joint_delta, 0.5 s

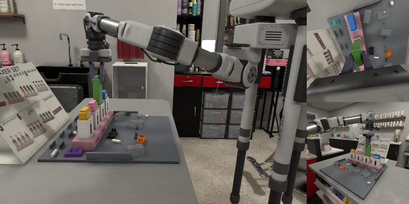R joints -37 106 81 85 75 100 42, 785 -73 213, 0 0 -100, -100 6 0, 25. Torso joints 580. Base. Camera 589 871 379, -3 -96 -26, -100 3 2

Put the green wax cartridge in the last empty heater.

R489448537544546453483488
